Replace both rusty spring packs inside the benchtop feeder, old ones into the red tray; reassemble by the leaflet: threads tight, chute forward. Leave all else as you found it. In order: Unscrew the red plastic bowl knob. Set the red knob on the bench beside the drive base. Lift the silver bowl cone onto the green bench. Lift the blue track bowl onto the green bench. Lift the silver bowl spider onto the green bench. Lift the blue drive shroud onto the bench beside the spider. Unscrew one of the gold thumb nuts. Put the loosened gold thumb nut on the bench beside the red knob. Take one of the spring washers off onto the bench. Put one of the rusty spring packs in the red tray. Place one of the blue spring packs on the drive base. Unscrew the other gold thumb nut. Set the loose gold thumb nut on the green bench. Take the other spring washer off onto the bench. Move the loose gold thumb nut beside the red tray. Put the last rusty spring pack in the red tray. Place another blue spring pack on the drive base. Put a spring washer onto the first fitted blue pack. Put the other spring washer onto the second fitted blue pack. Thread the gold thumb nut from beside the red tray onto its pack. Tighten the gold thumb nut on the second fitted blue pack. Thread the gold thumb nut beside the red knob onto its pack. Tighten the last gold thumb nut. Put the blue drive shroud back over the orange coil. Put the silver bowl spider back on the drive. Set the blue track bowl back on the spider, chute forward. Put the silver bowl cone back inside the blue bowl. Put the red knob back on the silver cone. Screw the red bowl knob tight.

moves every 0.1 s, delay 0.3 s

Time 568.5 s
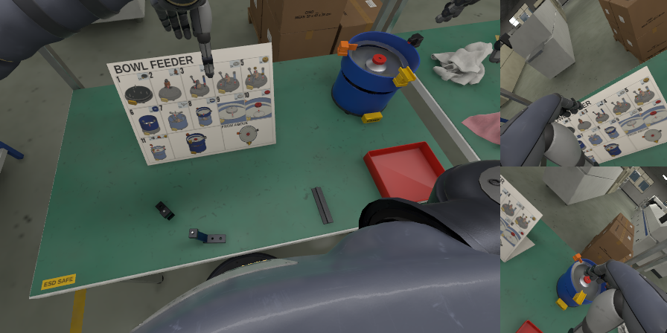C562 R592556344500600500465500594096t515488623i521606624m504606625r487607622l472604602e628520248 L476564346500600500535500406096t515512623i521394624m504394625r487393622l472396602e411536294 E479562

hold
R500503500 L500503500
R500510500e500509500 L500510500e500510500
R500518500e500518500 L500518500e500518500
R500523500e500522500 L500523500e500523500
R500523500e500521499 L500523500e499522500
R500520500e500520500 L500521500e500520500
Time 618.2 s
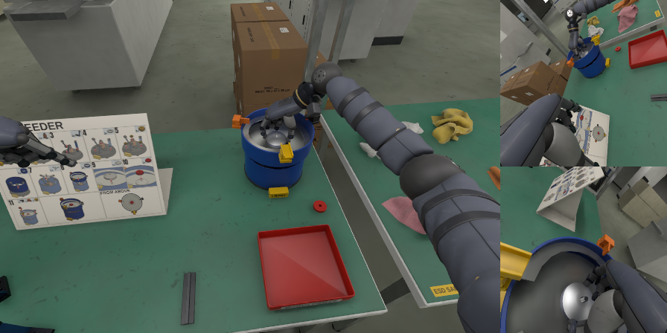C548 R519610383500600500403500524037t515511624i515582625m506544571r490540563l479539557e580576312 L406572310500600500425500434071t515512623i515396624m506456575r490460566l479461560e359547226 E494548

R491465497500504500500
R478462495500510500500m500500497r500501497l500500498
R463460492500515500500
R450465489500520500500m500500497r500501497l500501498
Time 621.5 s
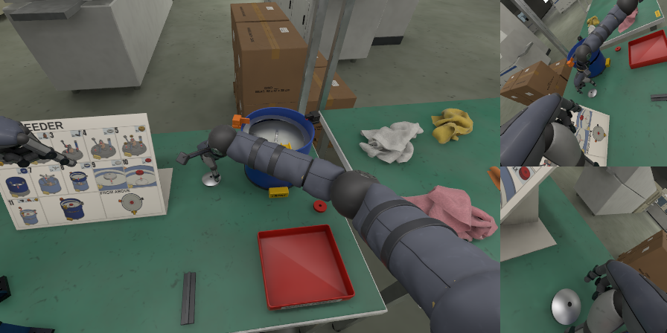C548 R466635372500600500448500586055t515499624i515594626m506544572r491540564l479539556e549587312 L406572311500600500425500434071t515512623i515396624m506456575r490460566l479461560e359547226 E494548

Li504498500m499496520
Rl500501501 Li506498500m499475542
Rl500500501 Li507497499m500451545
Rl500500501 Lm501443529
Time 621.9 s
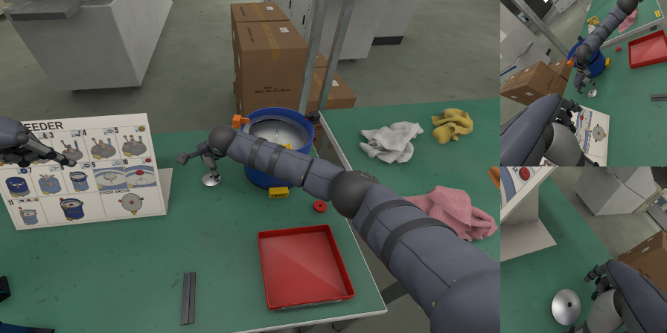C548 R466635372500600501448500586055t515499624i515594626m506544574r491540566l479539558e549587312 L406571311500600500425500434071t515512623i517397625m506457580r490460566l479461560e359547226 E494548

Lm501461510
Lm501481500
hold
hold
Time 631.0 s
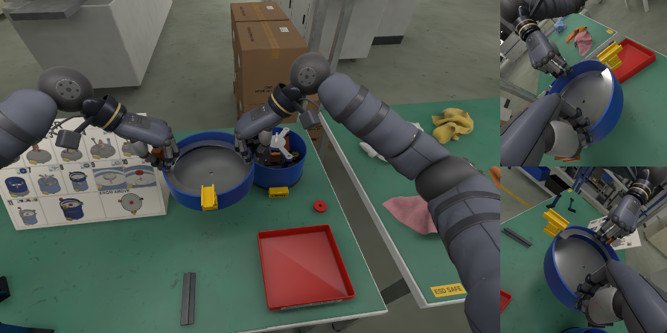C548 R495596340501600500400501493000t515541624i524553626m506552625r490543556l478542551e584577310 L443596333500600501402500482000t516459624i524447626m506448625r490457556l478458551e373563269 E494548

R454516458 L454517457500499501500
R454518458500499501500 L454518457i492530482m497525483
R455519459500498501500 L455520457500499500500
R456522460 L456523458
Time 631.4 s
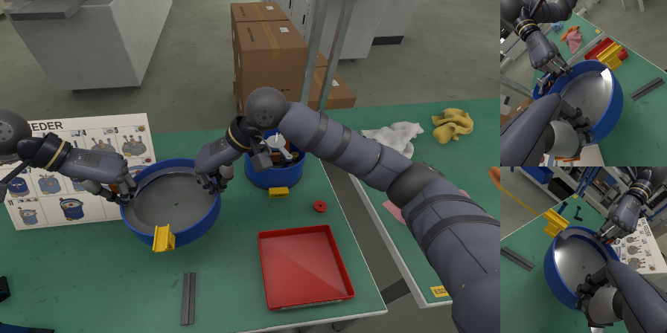C548 R475603322501600500400501491000t515541624i524553626m506552625r490543556l478542551e571582312 L423603314500600501402500481000t516459624i524447626m506448625r490457556l478458551e362559243 E494548

R457525461500499500500 L457526459499499500500
R461529463500499500500 L460530463
R467532470 L467534469500499500500
R477533478 L476535477
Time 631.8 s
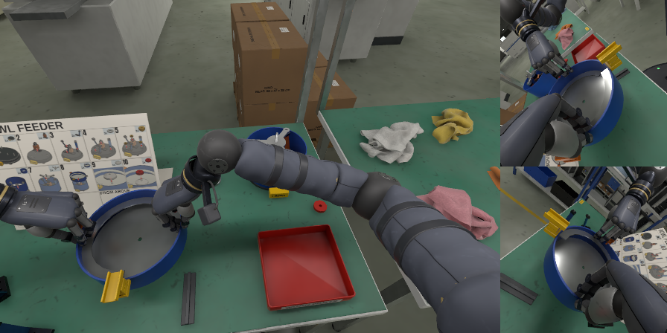C548 R456614305501600499401501489000t515541624i524553625m506552625r490543556l478542551e555589310 L404613297500600501402500479000t516459624i524448626m507448625r490457556l478458551e360548221 E494548

R489530488 L488531488
R497525496t507549462m497475483 L496526496
R501518500 L500519500500500501500
R501512500t503534481i495481491m498484491 L500513500t504466481i495519491m498516491
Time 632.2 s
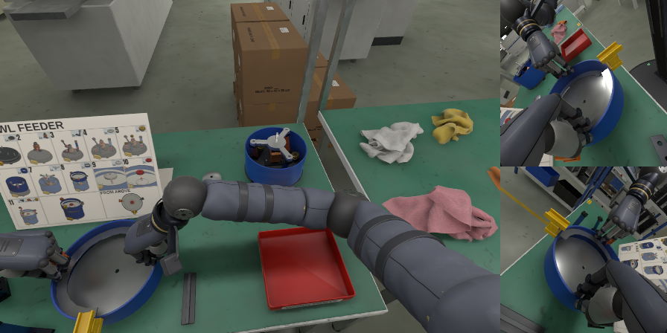C548 R445628295501600499401501489000t515541624i524553625m506552625r490543556l478542551e547597305 L394628287501600500402501478000t516459624i524448626m507448625r490457556l478458551e361543216 E494548

Rt500506498i499497499m499497499 Lt500494498i499503499m500503499
Rt500499500i500501500m499501500 Lt500501500i500499500m500499500
Rt500498500i499502500m499502500 Lt500502500i499498500m500498500
Rt500498499i500503499m500503499 Lt500503499i500497499m500497499
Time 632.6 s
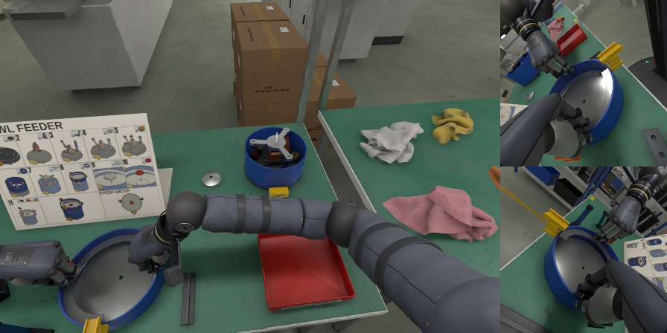C548 R445634295500600500401500489000t516540624i524553626m507552625r490543556l478542551e547599303 L393634286500600500402500478000t516460624i524447626m507448625r490457556l478458551e360546218 E494548

Rt500494499i500506499m500506499r500499501l500499501 Lt500506499i500495499m500495499r500501501l500501501
R501497500t500487499i501514499m500514499r500499502 L500497500t500512500i500487499m500487500r500500503l501502503
R501490500t500490500i500510500m500511500r500498506l500499504 L500490500t499510500i500490500m499489500r500501505l501502505
R501482500t500494501m500506501r500499504l501499504 L501482499m499493500r500503505
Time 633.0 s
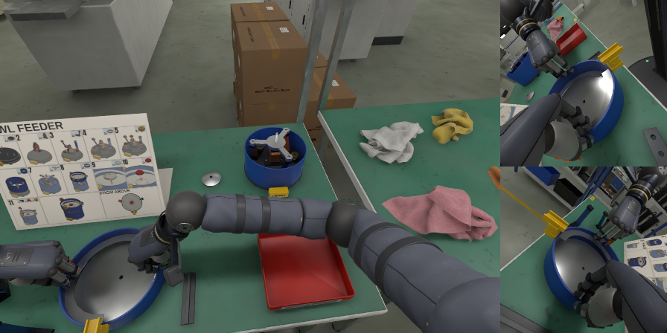C548 R445634295500600500401500489005t515537623i524557625m506556625r490543556l478541551e547599303 L393634287500600501402500478005t516464623i524443625m507444625r490457556l478459551e360546218 E494548

R500474500r500498507l501499506 L501474499t500501500r500502505
R500474500r500499505 L500474500r500501504l500500502
R500485500l500499504 L500485500r500500504
R500496500r500500502l500500502 Lr500500502l500500502
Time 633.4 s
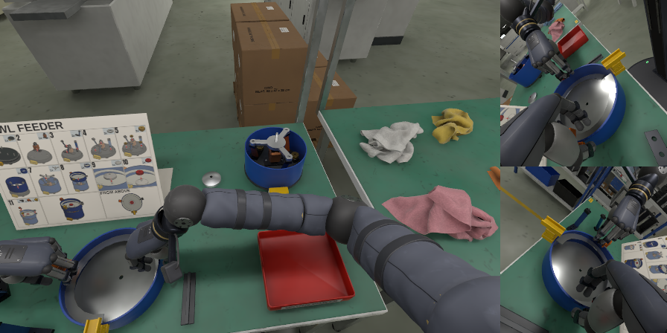C548 R445627295500600500401500489025t515527624i524567625m506566625r490541561l479540556e546596305 L393627286500600501402500478025t515473624i524434625m506433625r490460562l479461556e360543215 E494548

R500500500 Lr500500502l500500502
L500500500
hold
Ll501500501
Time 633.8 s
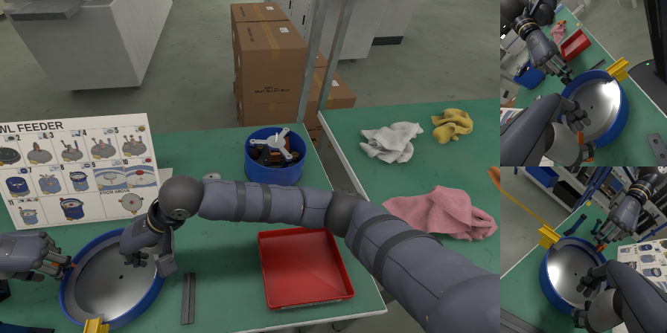C548 R445623295500600499401500489025t515527624i524567625m506566625r490540566l478539559e545595306 L393623286500600501402500478024t515473624i524434625m506433625r490460565l478461558e360542214 E494548

hold
R501501500
hold
L501500500
hold
R500499501t500499500i500501500m500502500
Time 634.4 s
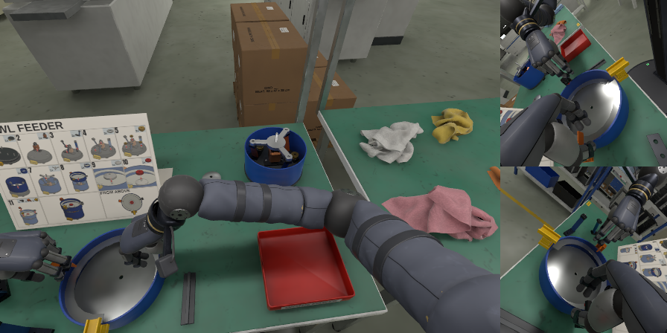C548 R445623295500600499401500489025t515527624i524567625m506566625r490540566l478539559e545595306 L393623286500600500402500478024t515473624i524434625m506433625r490460566l479461560e360542214 E494548

R504488506500501500500
R511474513500503500500t500497500i500503500m500503500 L500500500
R522468526500507500500t500495500i500505500m500505500
R533471539500510500500t500497500i500502500m500502500
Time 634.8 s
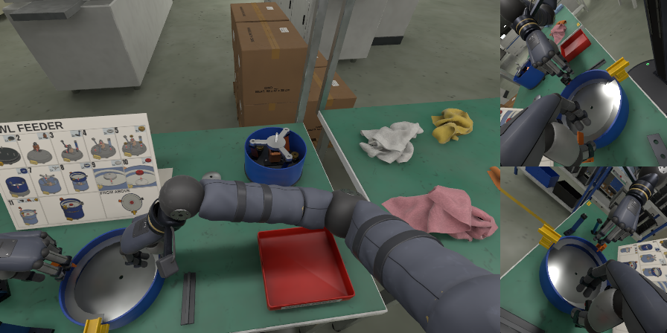C548 R445623295500600499401500489026t515527624i524567625m506567626r490540566l478539559e546594307 L393623286500600500402500478024t515473624i524434625m506433625r490460566l479461560e360542214 E494548

R540478547500512500500t500492500i500508500m500508500
R542484550500513500500t500498500i500502500m500502500
R543489552500514500500t500490500i500510500m500510500
R543492552500514500500t500498500i500501500m500502500
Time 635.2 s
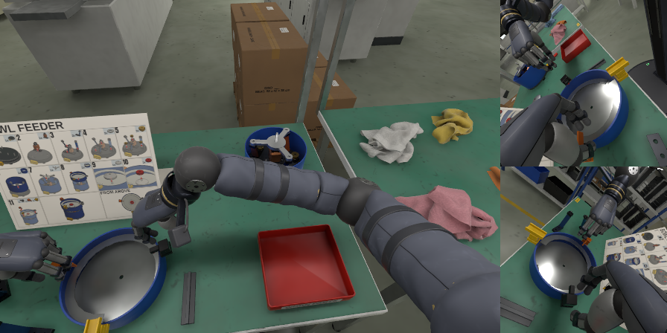C548 R456610309500600500400500500033t515523624i524571625m506571626r490540566l478539559e557588311 L393623286500600501402500478024t515473624i524434625m506433625r490460566l479461560e360542214 E494548

R543494552500513499500t500490500i500509500m500509500
R543496552500513499500t500499500i500501500m500501500
R544498553501514500500t500491500i500509500m500509500
R544499552501514500500t500499500i500501500m500501500
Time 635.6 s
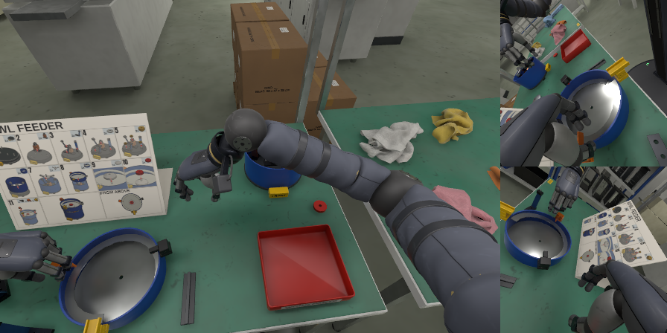C548 R475606331500600500402500521048t515516624i524578625m506579626r490540566l478539559e573584310 L393623286500600500402500478024t515473624i524434625m506433625r490460566l479461560e360542214 E494548

R544500552500514500500t500491500i500509500m500509500
R543501552500514500500t500489500i500511500m500511500e516490498
R542502552501513500500e512489500
R542504551501513499500
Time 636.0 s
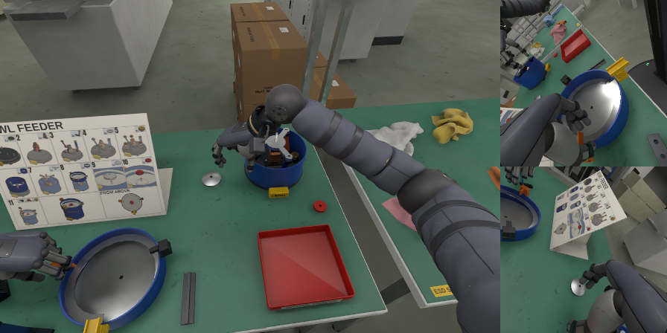C548 R494605353500600500408500540060t515509624i524584625m506585626r490540566l478539559e583581308 L393623286500600501402500478024t515473624i524434625m506433625r490460566l479461560e360542214 E494548

R537505544500512499500
R530506536501510500500
R518504522501506500500
hold
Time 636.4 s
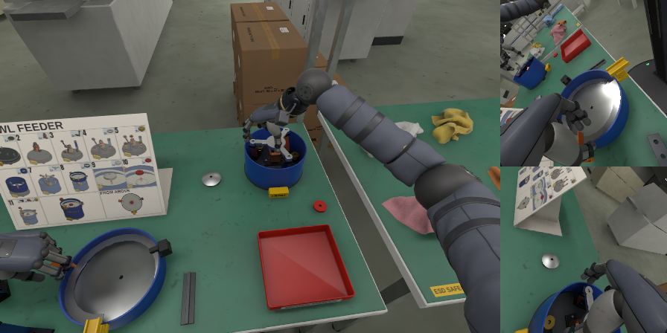C548 R512606375500600500418500558082t515499625i524595625m506595626r490540566l478539559e586578309 L393623286500600501402500478024t515473624i524434625m506433625r490460566l479461560e360542214 E494548

R500500500
hold
hold
hold
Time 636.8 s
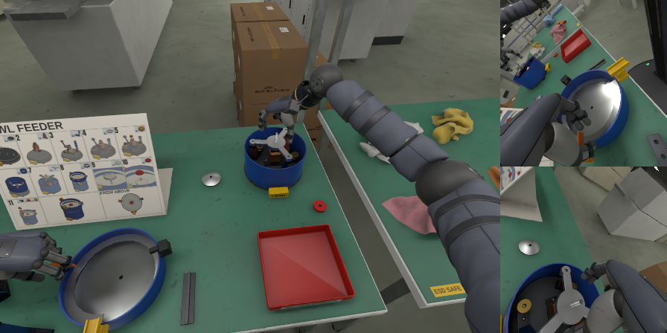C548 R518607383500600500423500563082t515498624i524595625m506596626r490540566l478539559e586577309 L393623286500600500402500478024t515473624i524434625m506433625r490460566l479461560e360542214 E494548

R501510500
R501518500
R501519500
R500514500
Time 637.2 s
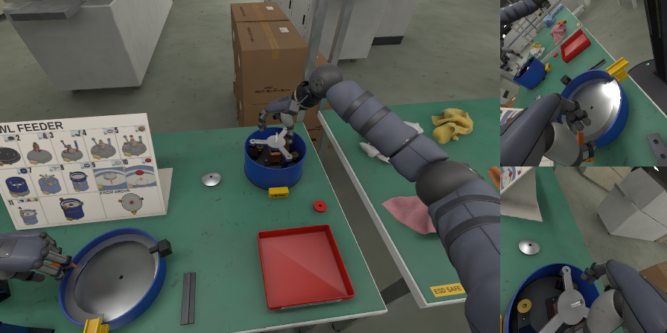C548 R518609383500600500423500563082t515498624i524595625m506596626r490540566l478539559e586578309 L393623286500600500402500478024t515473624i524434625m506433625r490460566l479461560e360542214 E494548

R500508500
hold
hold
Rt500504500i500496500m500497500
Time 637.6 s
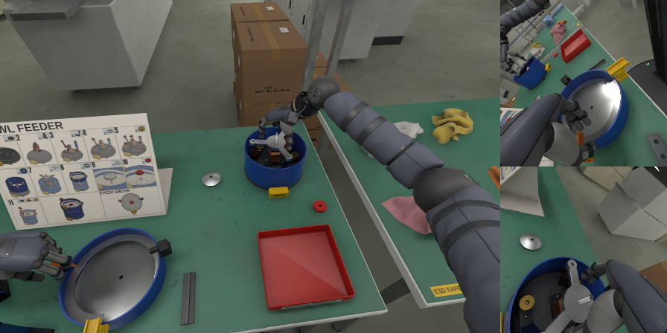C548 R519615383500600500423500563082t515498624i524595625m506596626r490540566l478539559e586581307 L393623286500600500402500478024t515473624i524434625m506433625r490460566l479461560e360542214 E494548

R500500500i500495500m500496500
Rt500504500i500495500m500496500
Rt500504500i500495500m500495500
Rt500504500i500495500m500496500
Rt500504500i500495500m500495500
Rt500504500i500495500m500495500
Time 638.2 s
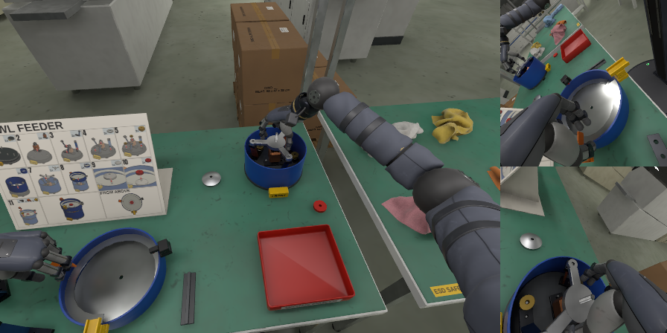C548 R519615383500600500423500563072t515503625i524589625m506591626r490540566l478539559e586581307 L393623286500600500402500478024t515473624i524434625m506433625r490460566l479461560e360542214 E494548

Rt500504500i500495500m500495500
Rt500504500i500495500m500495500
Rt500504500i500495500m500495500
Rt501504500i500501500m500495500
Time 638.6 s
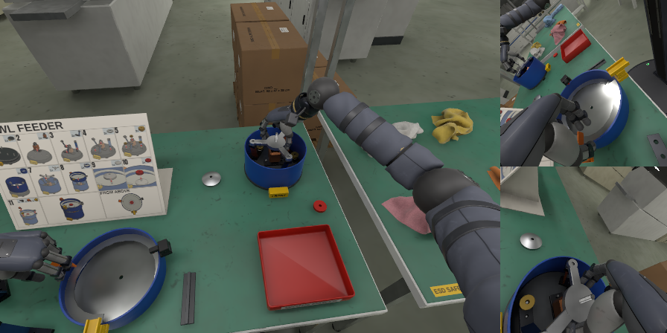C548 R519615383500600500423500563062t515507624i524583625m506585626r490540566l478539559e586581308 L393623286500600500402500478024t515473624i524434625m506433625r490460566l479461560e360542214 E494548

Rt501500500m500494499
Ri500499500m500499499
Rt501514499i499492499m500493498r500500499l500500499
Rt502528496i499485498m500488497r500500497l500500497
R500499500t503538491i499482497m499483495l501500497
